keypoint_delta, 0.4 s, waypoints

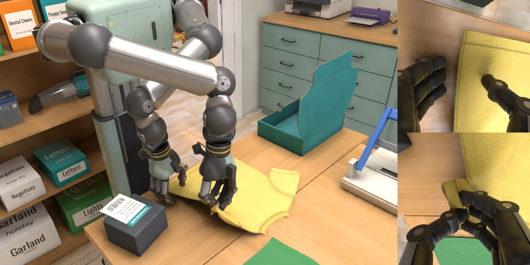R 0 618 664, -9 99 -8, 76 12 64, 0, tips 0 -4 141, 23 2 144, 0 13 147, -23 2 144. L -119 682 793, 14 98 12, 63 -18 76, 46, tips 0 33 144, 23 -31 147, 0 -31 146, -23 -31 146. Base. Camera 706, -4 52 85, 100 7 0

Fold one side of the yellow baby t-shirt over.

R503493504497499496497500496t500507496i500500500m500489496r500500500 L501501500501498507500500496t500500500i500500500m500500500r500500500 B500500500
